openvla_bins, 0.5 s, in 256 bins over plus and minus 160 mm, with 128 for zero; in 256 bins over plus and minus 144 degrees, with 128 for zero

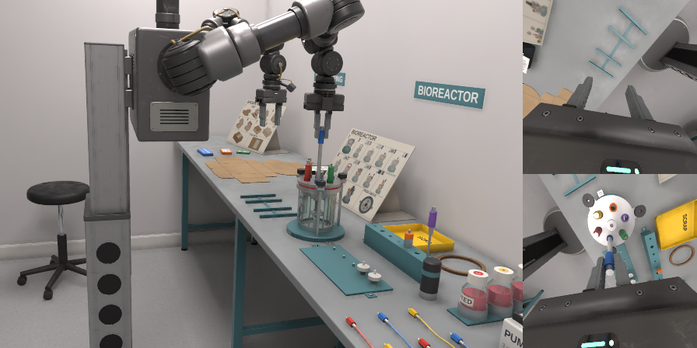R 179 -119 1474, -4 97 24, 99 1 13, 17. L 31 -187 1792, -5 97 24, -76 12 -64, 60. Base. Camera 552, 5 -97 -24

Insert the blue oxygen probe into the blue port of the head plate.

125 188 143 128 128 128 19 128 128 128 128 128 128 139 128 128 128
